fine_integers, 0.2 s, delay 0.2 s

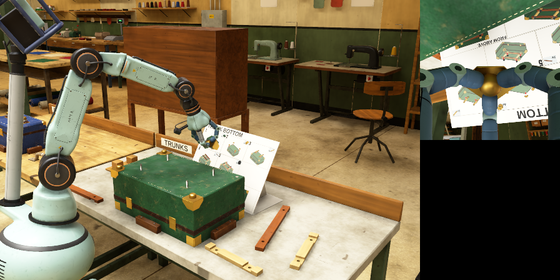R 474 -241 256, 37 -17 -92, 80 55 22, 18, tips 0 -16 131, 15 8 132, -15 8 132. Base. Camera -691 -1265 774, 72 63 -31, 66 -75 -1
47371,-24085,25595,13201,23894,455,1774,0,-1612,13149,1511,823,13178,-1510,842,13154,0,0,0

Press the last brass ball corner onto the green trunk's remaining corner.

46133,-32814,24221,16716,24662,70,294,0,-310,12254,-402,-361,11578,473,-159,11560,-1,-10,0
